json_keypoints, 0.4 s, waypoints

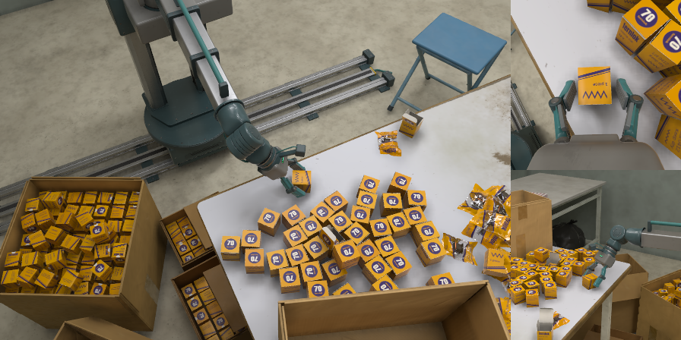R 878 93 26, 31 55 -78, 87 -50 0, 68. Camera 1429 -258 1062, -52 21 -83, 43 90 -4
{"arm": {"points": [840.1, 27.6, 119.1, 839.7, 114.9, 25.7, 915.8, 71.5, 26.0]}}

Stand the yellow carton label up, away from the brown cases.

{"arm": {"points": [832.0, 11.9, 104.8, 839.2, 113.0, 27.0, 915.3, 69.6, 27.1]}}
